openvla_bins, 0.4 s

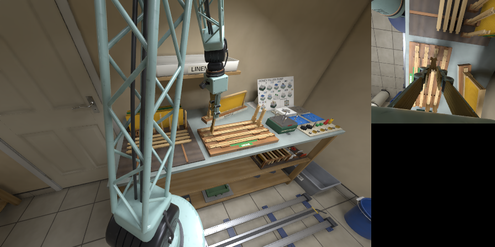R 180 -61 762, 15 76 63, -25 -58 77, 21. Base. Head -106 37. Camera 629, 0 -80 -60

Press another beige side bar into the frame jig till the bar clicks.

203 121 136 128 128 128 15 128 128 128 128 128
